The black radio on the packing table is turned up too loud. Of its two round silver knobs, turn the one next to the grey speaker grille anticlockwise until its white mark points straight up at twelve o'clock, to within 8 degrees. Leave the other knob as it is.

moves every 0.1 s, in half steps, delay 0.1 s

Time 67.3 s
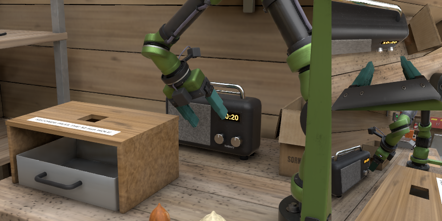C514 R524575531555580525577464447077e540486473

R478482467523494504500
R486496480518496501500
R494502491510498500500
hold
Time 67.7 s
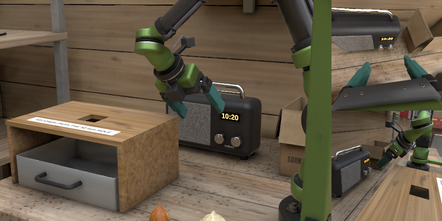C514 R519570524552575542580475445094e542482465

hold
hold
hold
hold
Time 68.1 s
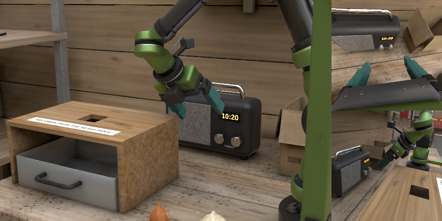C514 R519570524552574543580476445094e542482464

hold
hold
hold
hold
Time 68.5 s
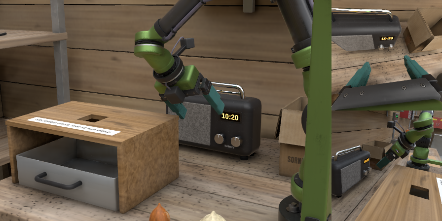C514 R519570524552574543580476445094e542482465

done
